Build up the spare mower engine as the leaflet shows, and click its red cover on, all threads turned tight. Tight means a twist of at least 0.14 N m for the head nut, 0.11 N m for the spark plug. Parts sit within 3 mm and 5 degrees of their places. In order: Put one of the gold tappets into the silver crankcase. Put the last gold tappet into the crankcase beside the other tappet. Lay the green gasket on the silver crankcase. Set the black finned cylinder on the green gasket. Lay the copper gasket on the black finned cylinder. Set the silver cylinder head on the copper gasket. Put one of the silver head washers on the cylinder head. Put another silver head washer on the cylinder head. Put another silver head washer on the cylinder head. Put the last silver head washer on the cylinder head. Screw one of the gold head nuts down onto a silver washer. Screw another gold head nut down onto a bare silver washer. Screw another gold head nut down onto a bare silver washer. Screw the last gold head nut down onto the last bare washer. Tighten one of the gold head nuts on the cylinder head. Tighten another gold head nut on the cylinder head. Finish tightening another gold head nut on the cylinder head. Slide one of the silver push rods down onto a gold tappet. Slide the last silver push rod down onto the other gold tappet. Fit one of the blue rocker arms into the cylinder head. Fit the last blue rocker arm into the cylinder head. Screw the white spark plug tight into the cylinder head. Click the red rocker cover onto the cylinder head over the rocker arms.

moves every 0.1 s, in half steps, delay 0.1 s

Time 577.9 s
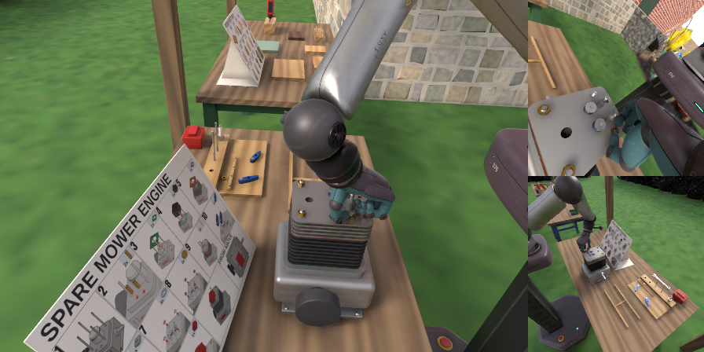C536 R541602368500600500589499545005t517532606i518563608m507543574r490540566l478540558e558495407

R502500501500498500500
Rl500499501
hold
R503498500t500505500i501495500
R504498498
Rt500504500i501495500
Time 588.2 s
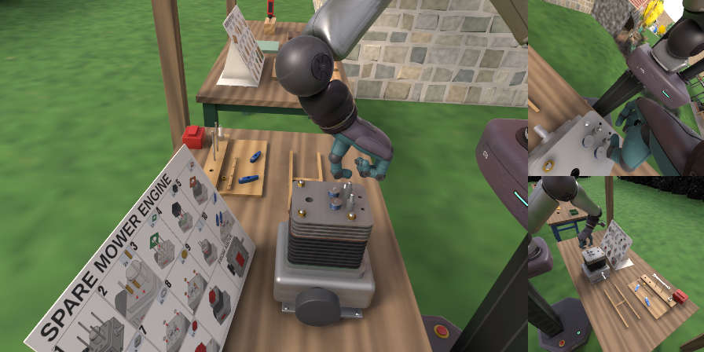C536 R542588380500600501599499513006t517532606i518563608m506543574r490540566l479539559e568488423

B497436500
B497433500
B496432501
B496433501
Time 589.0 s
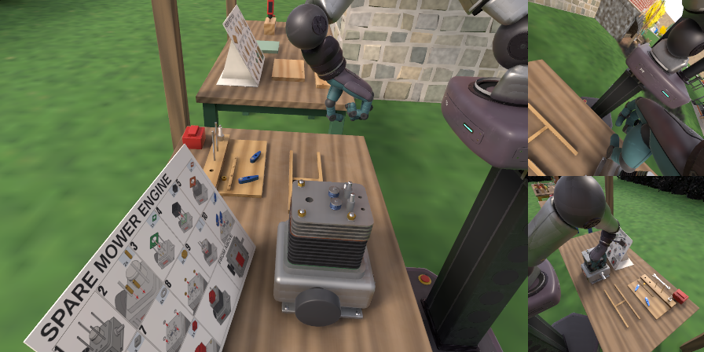C536 R548588434500600501599500514006t517532606i518563608m506543574r490540566l479539559e574488476

B498467500
R502500497500500500500 B499478500
B500489500
hold
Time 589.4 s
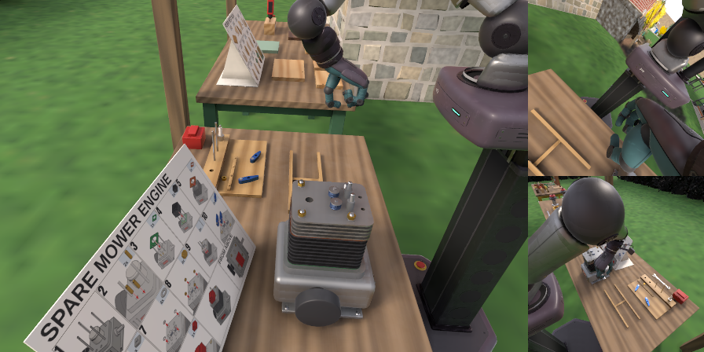C536 R550588449500600501599500514006t517532606i518563608m506543574r490540566l479539559e575488491

hold
hold
hold
R502498501
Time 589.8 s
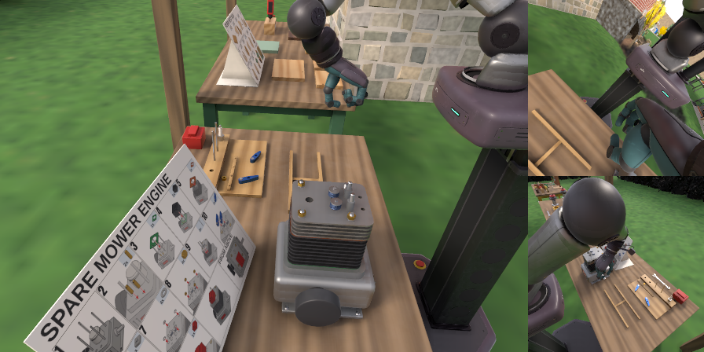C536 R549588449501600501599499514006t517532606i518563608m506543574r490540566l479539559e575488492

hold
hold
hold
R483510503500490500500t501498500i500501500
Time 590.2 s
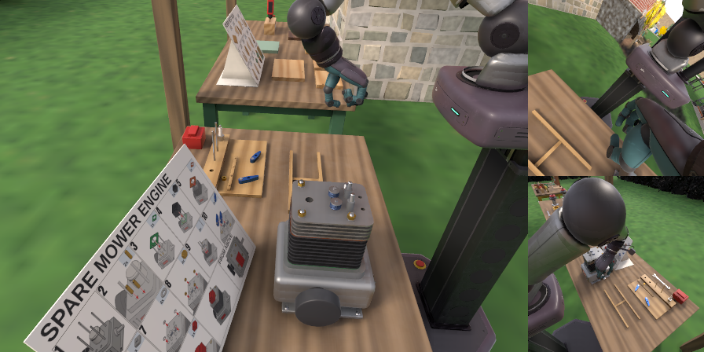C536 R549588449500600501599499514006t517532606i518563608m506543574r490540566l479539559e575488492

R463522508500478500500
R436540511500466500500t500499500
R421554515500456500500
R411564516500452500500
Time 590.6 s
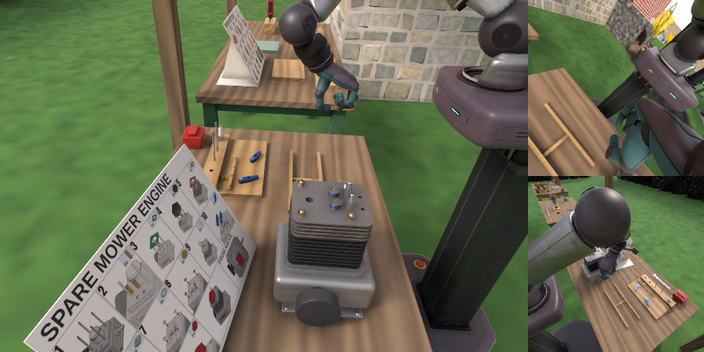C536 R543592450501600500597499525008t518530606i518564608m506544574r490540566l479539559e571492491

R408568516500448500500
R405570517500448503500
R405572517500448503500
R405572517500448503500
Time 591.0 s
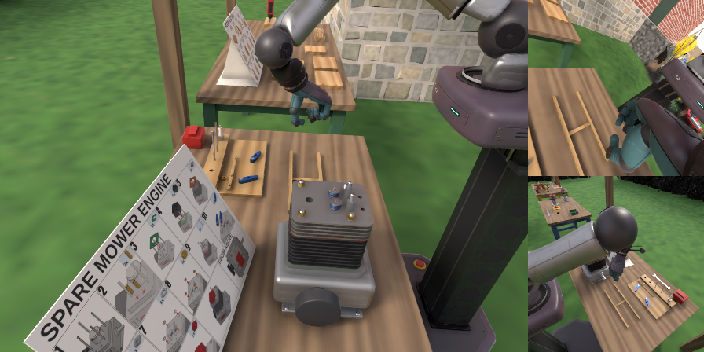C536 R528603453501600500586499551008t517531606i518564608m506544574r490540566l479539559e561502486

R405574517500448503500
R405574517500446503500
R405574517499446502500
R407574518500446500500
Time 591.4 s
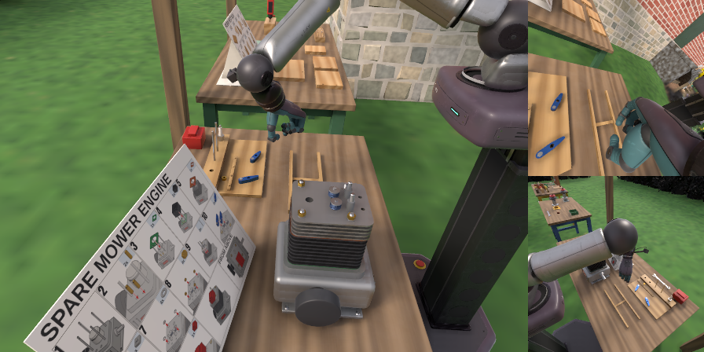C536 R512615455500600500568500574008t517531606i518564608m506544574r490540566l479539559e553513480

R404574518502448501500
R404574518500448503500
R404574518500448503500
R405576517499448502500
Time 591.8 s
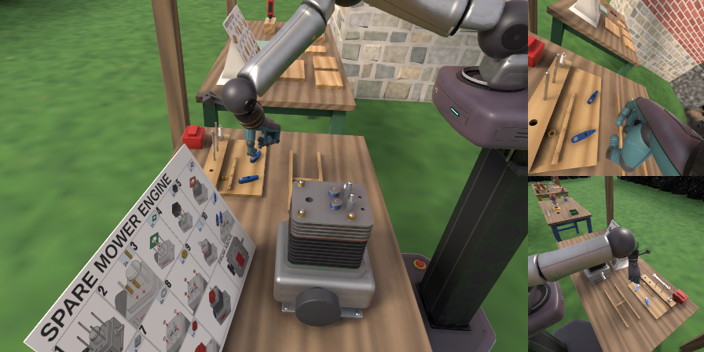C536 R497627458501600500544500590008t517531606i518564608m506544574r490540566l479539559e547523473

R407576518499448502500
R410574517500448503500
R415572516500452503500
R438564512500464503500
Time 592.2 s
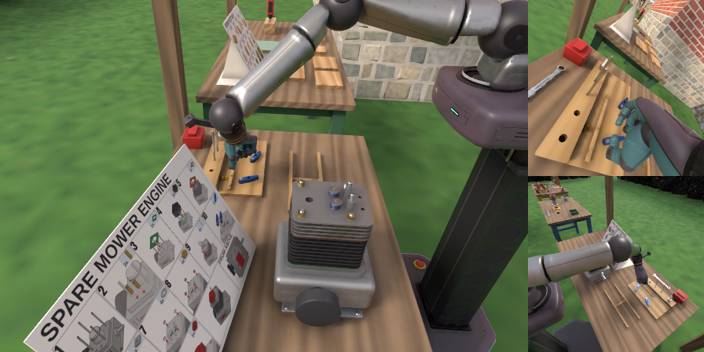C536 R482639461501600500517500599008t517531606i518564608m506544574r490540566l479539559e544535467

R460554508499476502500
R480534503
R493518503
hold
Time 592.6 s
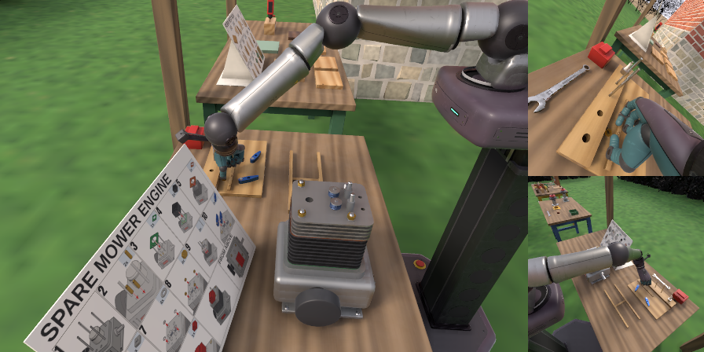C536 R475647462501600500504500600008t517531606i518564608m506544574r490540566l479539559e543544463

hold
hold
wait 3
R502512501502500501500
R500522503
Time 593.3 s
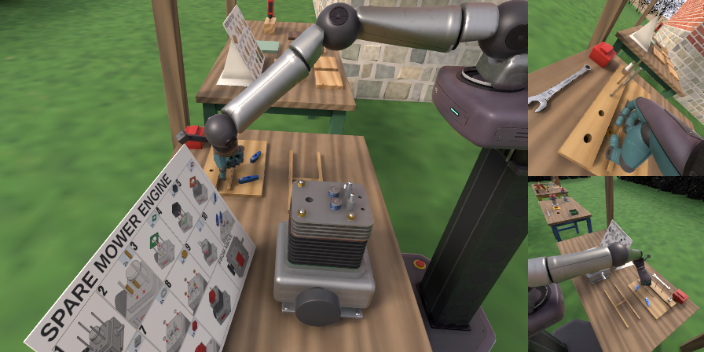C536 R475648462500600499504500600008t517531606i518564608m506544574r490540566l479539559e543544463

R502528501
R499522502
hold
hold
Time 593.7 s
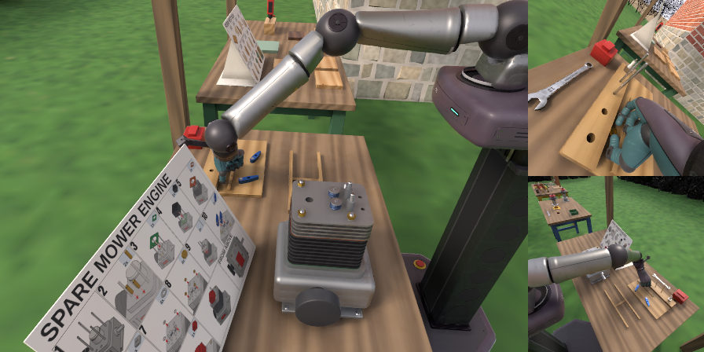C536 R475652462500600500504500600008t517531606i518564608m506544574r490540566l479539559e543548462

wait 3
R503498500
hold
R503498500
hold
hold
Rt500505500i500495500
hold
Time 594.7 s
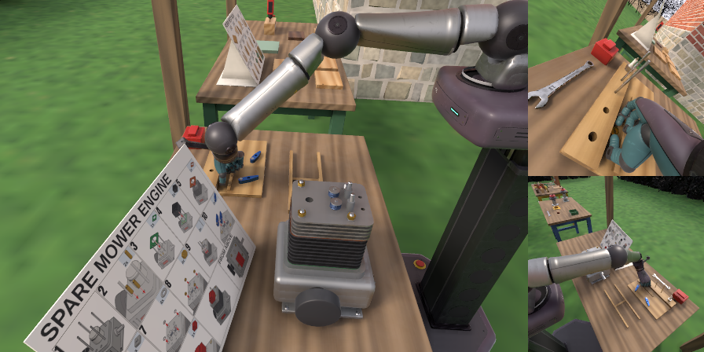C536 R475652462500600500504500600007t517531606i518564608m506544574r490540566l479539559e543549461

Ri500495500
Ri501495500
Rt500499500i500499500
Rt501499499i501497498m500500499r500500499
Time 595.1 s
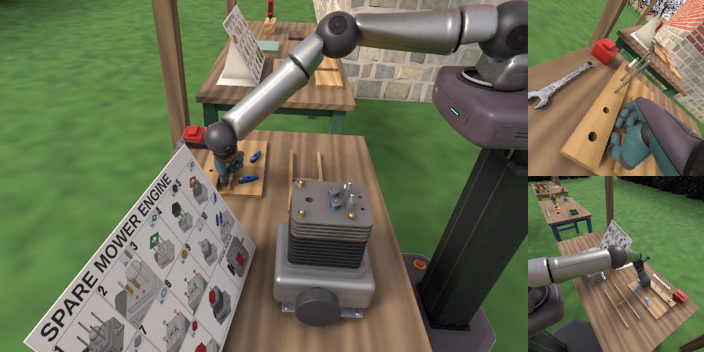C536 R475652462500600500504500600001t517535607i518559609m506543574r490540566l479539559e543548461

Rt501501498i501497497m500500497r500500497l500500498
hold
R503496500t500504498i500496498m500500497r500500497l501500497
R503492500t500505498i500495498m500500497r500500497
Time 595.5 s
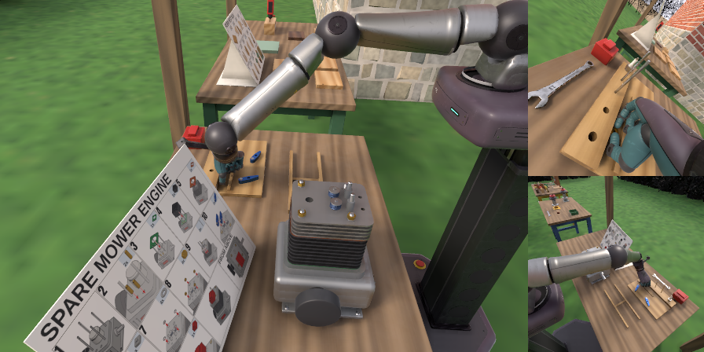C536 R475652462500600500503500600002t518534606i519558607m506544571r491540564l479539557e543548461

R502484501m500500497l501501498
R502476501t500506497i501494497m500500497r500500497l500500498
R502470501t500507497i501493497m500500497r500500497l500500498
R502464501
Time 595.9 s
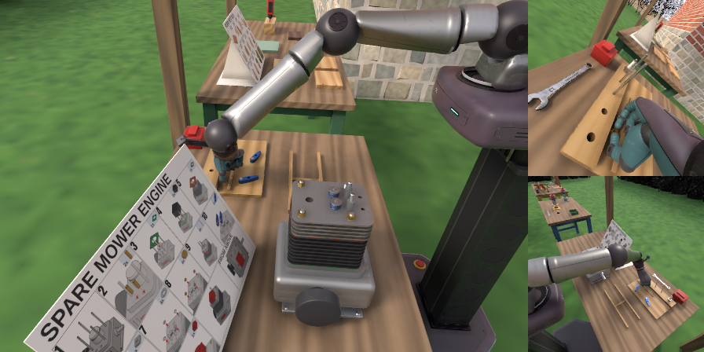C536 R475650462500600500504500600001t518534606i518558608m506544568r491540560l479540555e543547462

R502466501m500500497r499501498l500501498
hold
hold
Rm500501498r500501498l500501498
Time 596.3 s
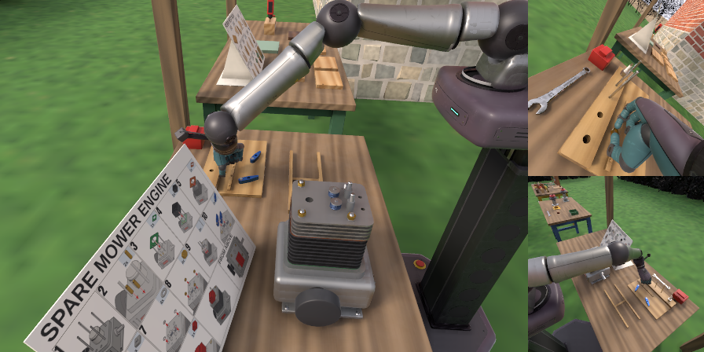C536 R475646462500600500504500600001t517534607i518557608m506544565r490540558l478541553e543543463

hold
hold
R511470495500496500500r500502499
R522440486500490500500
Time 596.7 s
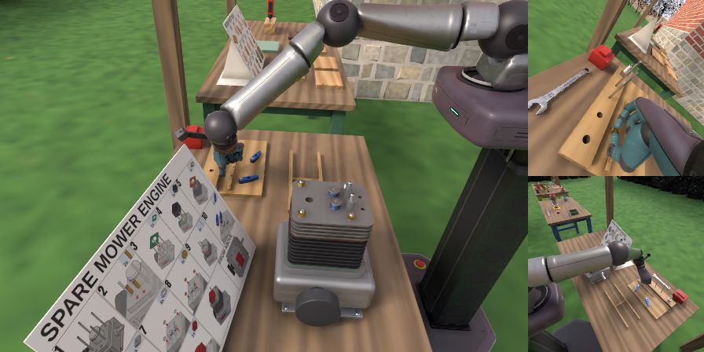C536 R475645462500600500503500600002t517534607i518557608m506545563r490541556l478541551e543543463

R545414471500478500500
R571408452500466500500
R590414438500458500500
R602426428500452500500
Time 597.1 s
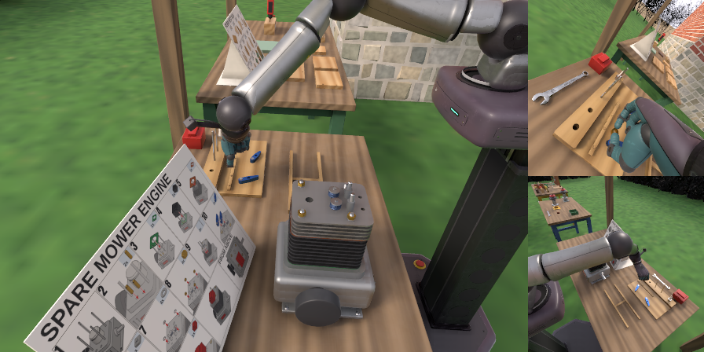C536 R482633456500600500491500600002t517534607i518557608m506545563r490543556l478541551e544530468

R609438425500450500500
R610448423498448499500e530414509
R610454423500448497500e529426503
R605456424500448497500e527436497
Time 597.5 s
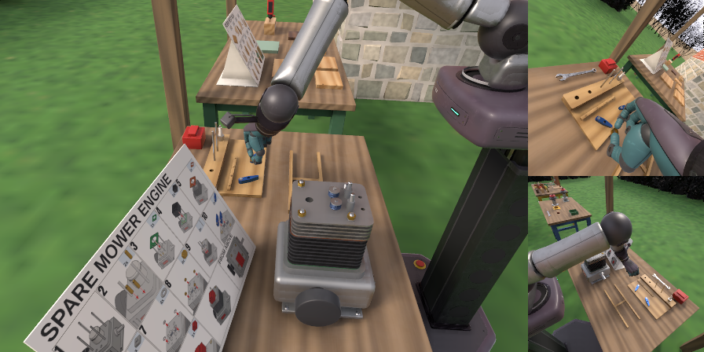C536 R498623444499600500464499593002t517534607i518557608m506545563r490543556l478541551e549512470

R600458424500448500500e524440490
R593458424500448500500
R587460424500448500500
R582458425500448500500
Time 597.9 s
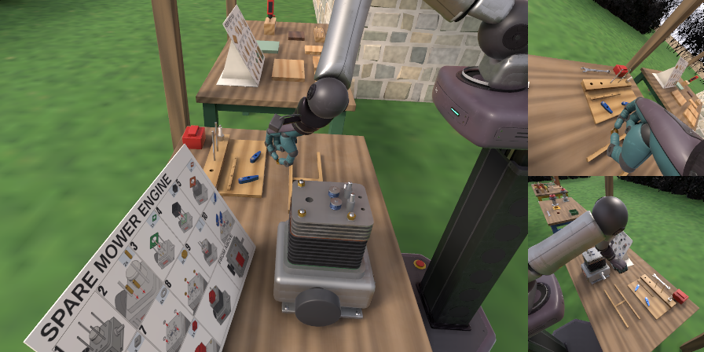C536 R514616432499600500439499579002t517534607i518557608m506545563r490543556l478541551e553502469

R575458425498448499500
R569458426498448499500
R562460426501448498500
R556460427500448500500e519466484
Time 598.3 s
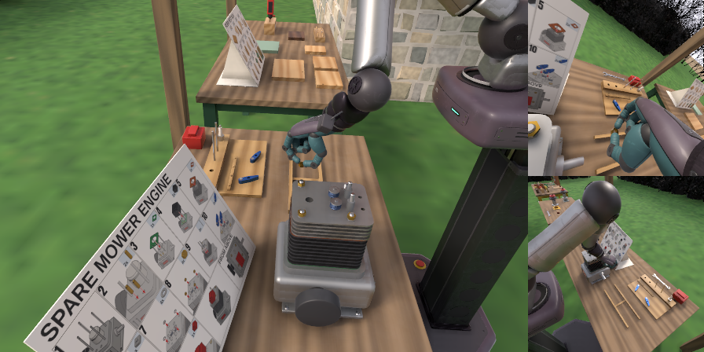C536 R525610420499600500419500558002t517534607i518557608m506545563r490543556l478541551e557494465

R549460427500446500500e519470487
R545458426500446500500e520470489
R541458428500448500500
R539458427500448500500
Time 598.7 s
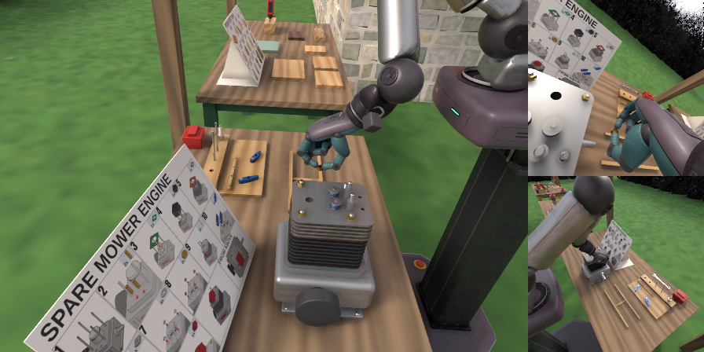C536 R532604409500600500406499535002t517534607i518557608m506545563r490543556l478541551e560488462

R536460428498448499500
R535462429498448499500
R533468435498452499500
R529476445500458500500
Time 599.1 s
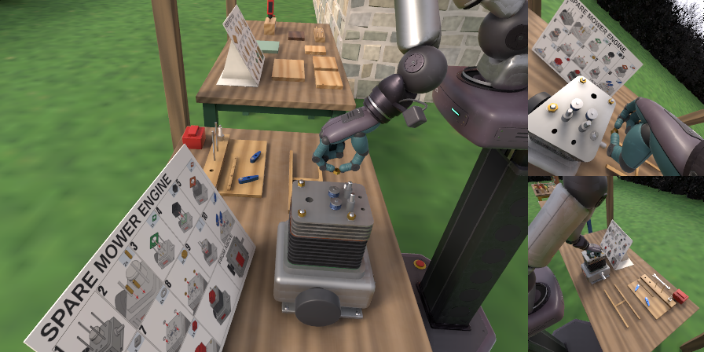C536 R538597396500600500400500503002t517534607i518557608m506545563r490543556l478541551e563483460

R522494462500472500500
R513510478500484500500e485516494
R506514492
hold
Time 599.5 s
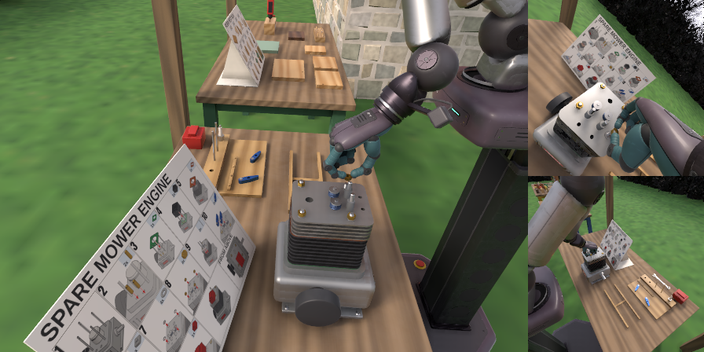C536 R542596389500600500401500488002t517534607i518557608m506545563r490543556l478541551e564482459

hold
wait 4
R502498504
hold
hold
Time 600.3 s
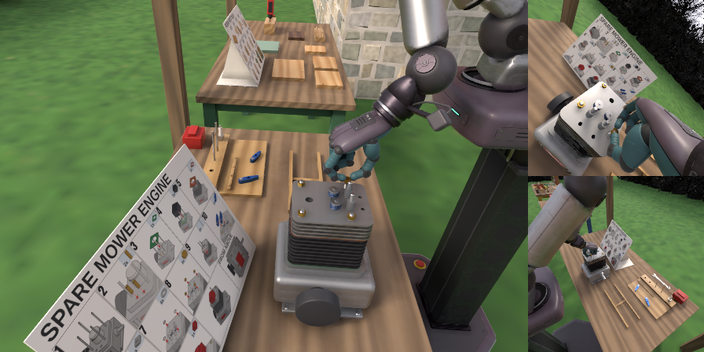C536 R541597389500600500401500487002t517534607i518557608m506545563r490543556l478541551e563484459

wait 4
R500504503
R502508504499500502500
R502510504
R503510502
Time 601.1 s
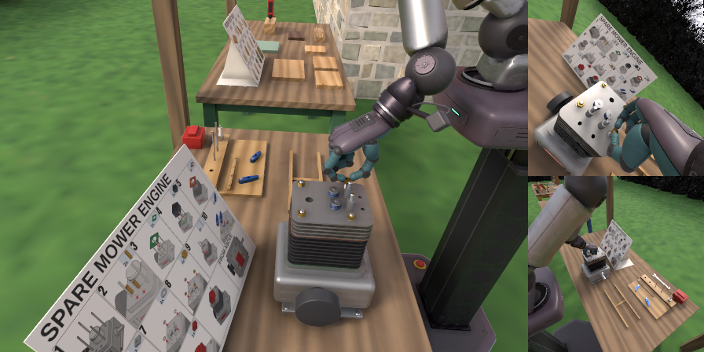C536 R541598390500600500401500488002t517534607i518557608m506545563r490543556l478541551e562484459

R502510501
R502512501
hold
hold
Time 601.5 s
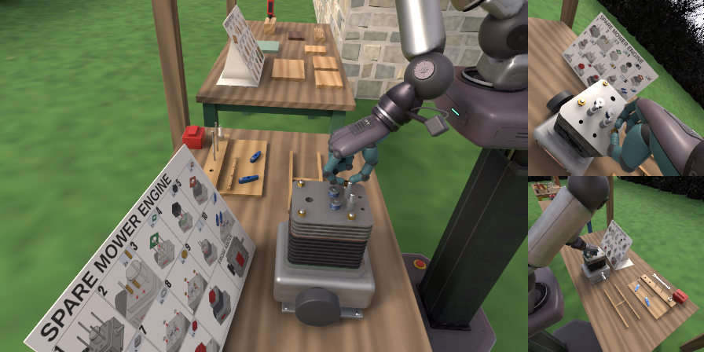C536 R541600390500600500401500487002t517534607i518557608m506545563r490543556l478541551e561486458

hold
R502500501500540500500
R503500502498582499500
R503500502500614500500e468534414
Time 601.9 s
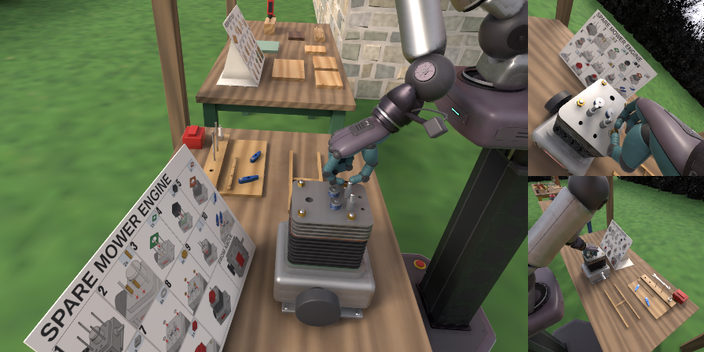C536 R541600390500600500400500497002t517534606i518557608m506545563r490543556l478541551e560486457

R505500503500628500500
R505502503502632501500
R506502502502626501500
R506500502503594500500
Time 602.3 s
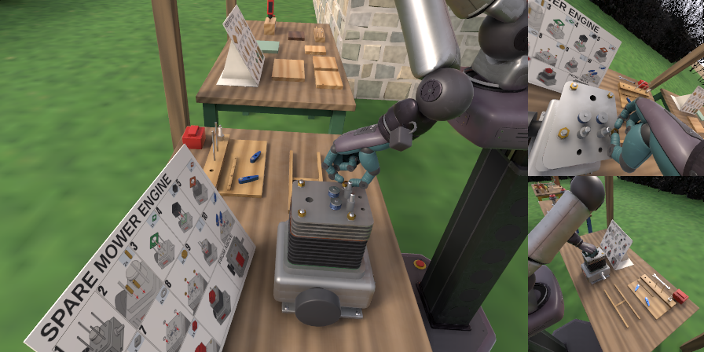C536 R542600390499600499420500561002t517534607i518557608m506545563r490543556l478541551e556492444

hold
R503500502
hold
hold
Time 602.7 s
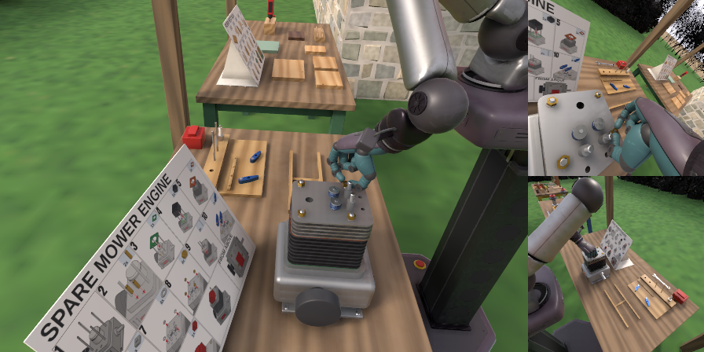C536 R542600390499600500443499582002t517534606i518557608m506545563r490543556l478541551e554495438

hold
R503500502500458500500t501504498i501497499
R500500503500416500500t500499500i500499500e512476538
R500500503499382502500t500498500i500502500
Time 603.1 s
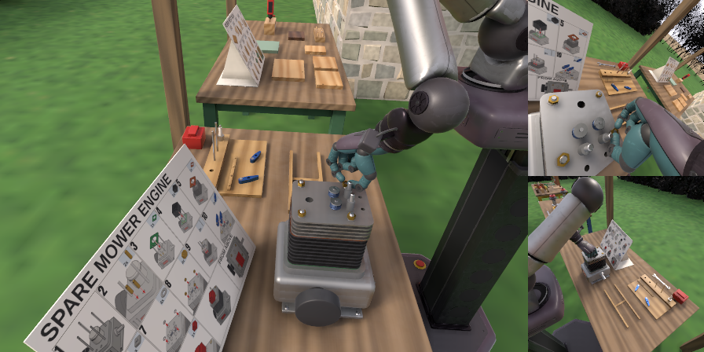C536 R542600390500600500436499577002t517534606i518557608m506545563r490543556l478541551e554495438

R500500503500368500500t500497500i500503500
R503500502500364500500e530462597
R506498502500368500500
R506498502499402502500
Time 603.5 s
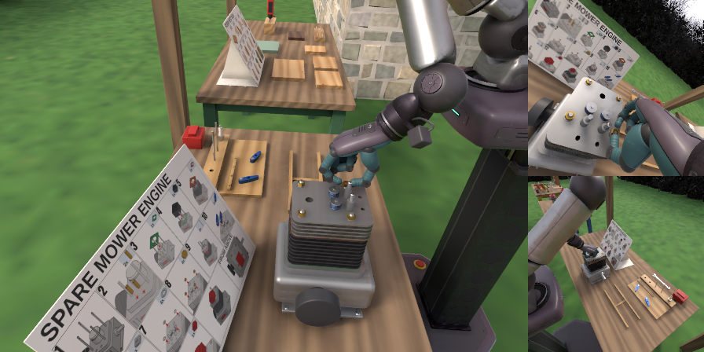C536 R541601390500600500401500517006t517531606i519560608m506545563r490543556l478541551e558489449

R506496502t500502500i500501500m500499503r500499502l500499501
Rm500499507r500499504l500499503
Ri499501500m500499508r500497505l501497504
R502498501500498500500m500500506r500499506l501499506
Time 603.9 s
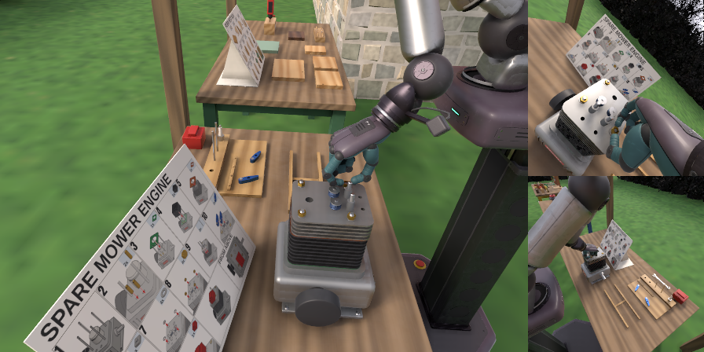C536 R542600390499600500401499483005t517532606i518561608m506543568r490542558l478540553e561486459

Rm500500504
Rr500500504l500500503
Rm500500502l500500502
R500498503500502500500t500505500i501494499m500500502r500500502l500500502
R500498503500506500500
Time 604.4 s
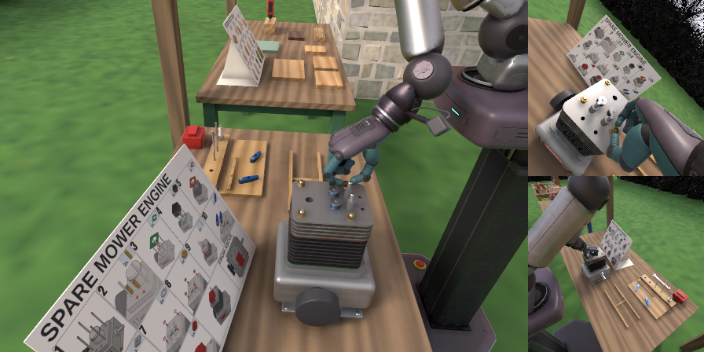C536 R542600390500600500401500483004t517533606i518562608m506543573r490540565l478539558e561486459

R502500501500530500500t500504500
R504500501500568500500t500499499i500498498e476520447
R504502501500602500500t501503497i501495497m500500498r500500499l501500498
R504500501500622500500t501507495i501492495m500500497r500500497
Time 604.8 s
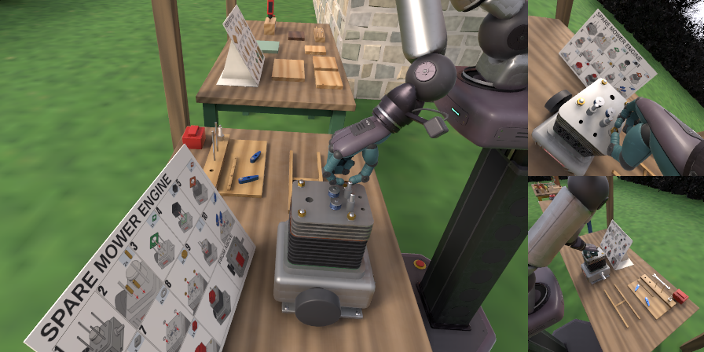C536 R542600390500600500400500497001t517535607i518559609m506543574r490541566l478539560e560487456

R507500500500630500500t502509496i502492496m500500497l501500497
R506500499502632501500i502491496m500500497r500500497e469548419
R507498497502612501500m500500497r500500497l500500498
R504500498502572501500t501510495m500500497l500500498
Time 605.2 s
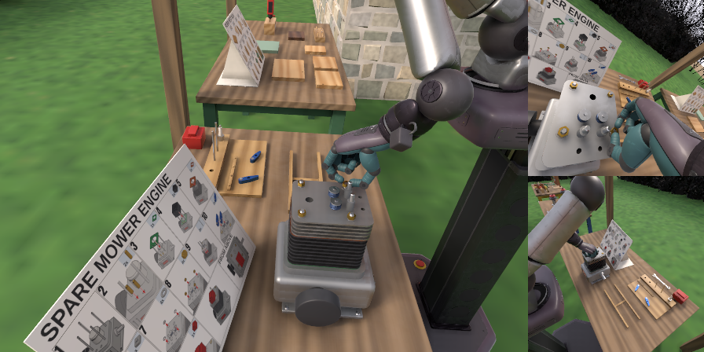C536 R542600390500600499421500561001t517534606i519558608m506543571r490541563l479539557e555492443

R504500498500536500500m500500497r500500497l500500498
hold
R503500500i501491495m500500497r500500497l500501498
hold
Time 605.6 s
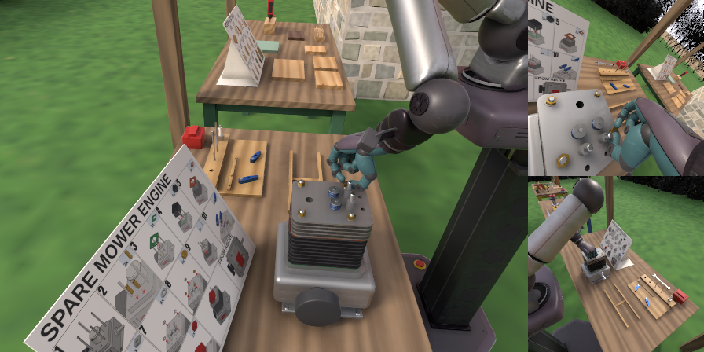C536 R542600390499600500443499582001t518535606i519558608m506543567r491540560l479539554e553496438

R503500500500492500500t501507497i501493496
R500500500500456500500t500502499i501497499m500500501r500500501l500499501
R499500502500416500500t500498500i501501500m500500502
R499500502500384500500t499497500i500502500e521464564
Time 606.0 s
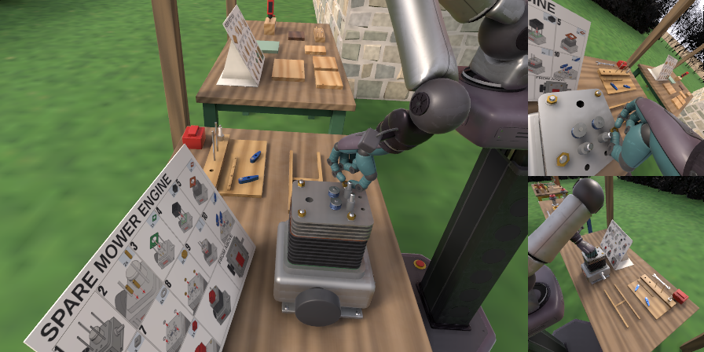C536 R542600390499600500439499580001t518535606i519559608m506543565r491540558l479540553e553495439

R500500503500368500500t500497500
R502498504500362500500
R503496502500366500500
R505496503499402502500
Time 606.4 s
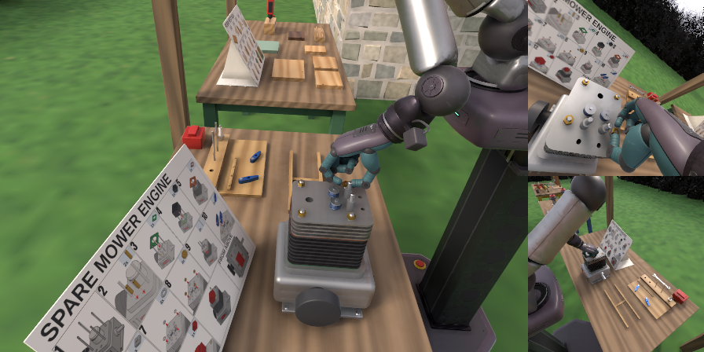C536 R542601390500600500403500525005t518532606i519561608m506543567r491540559l478539554e557489450

R505498503499444502500t500501501i500501500m500500501r500500502l500500501
Rm500500504l500500503
Rm500500505r500499503
Ri499500500m500500505r500500502l500500503
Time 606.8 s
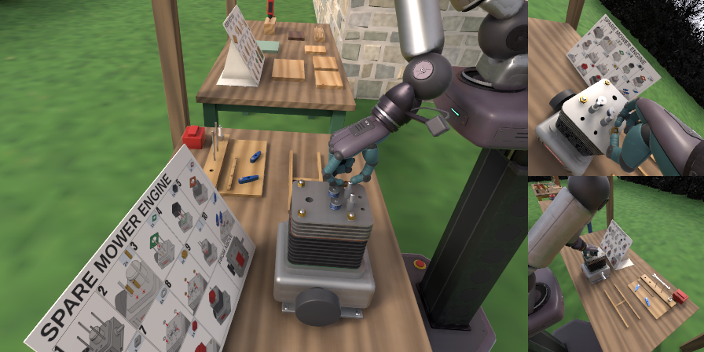C536 R542600390500600500401500483005t518532607i519561608m506543568r491540561l478539555e561486459

Rr500500502
R503498502500502500500t500505500i500494500m500501502r499500504l501500503e495504504
R502498501500506500500
R502496501500508500500i501494499
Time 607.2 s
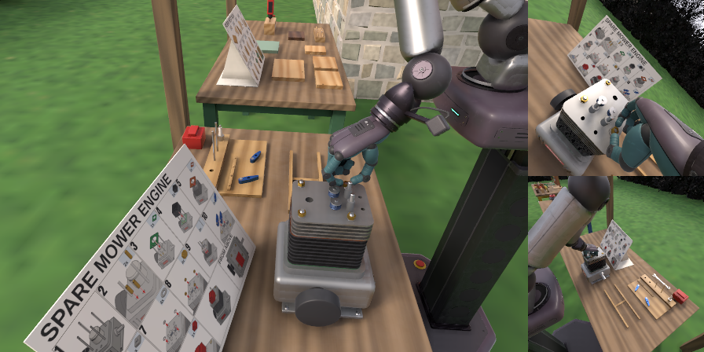C536 R542601390500600500402500482003t518533607i518560608m506543573r490540564l478539558e561486460

Rt500499499i501497498
R503498502500524500500t500503497i501494496m500500498r500501498l500500498
R503500502500562500500t501507495i502491494m500500497r500500497
R504500501500600500500t501508495i502490494m500500497l501500497e470528420
